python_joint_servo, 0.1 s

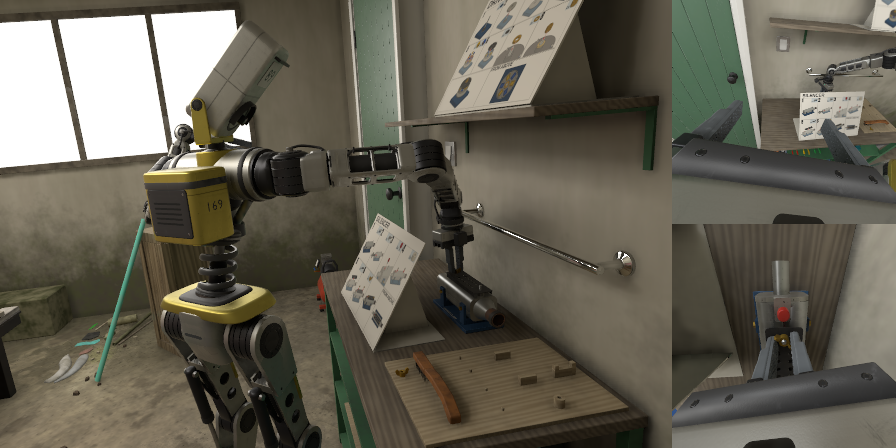R joints 94 59 -123 73 -82 61 -42, 480 -449 126, 3 -5 -100, 81 -58 5, 19. L joints 34 51 19 117 -73 85 -23, 402 257 519, 51 -80 -30, -86 -49 -14, 110. Torso joints 471. Base. Camera -710 -820 552, 82 53 -21, 53 -84 -9
right.servo_j([1.634, 1.024, -2.147, 1.271, -1.424, 1.070, -0.733])
right.gripper.move(0.019)
left.servo_j([0.596, 0.898, 0.334, 2.047, -1.276, 1.490, -0.402])
left.gripper.move(0.110)
torso.move(0.471)
base.move(0.000, 0.000, 0.000)

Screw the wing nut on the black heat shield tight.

right.servo_j([1.634, 1.027, -2.147, 1.273, -1.424, 1.063, -0.697])
right.gripper.move(0.048)
left.servo_j([0.596, 0.898, 0.333, 2.046, -1.276, 1.490, -0.402])
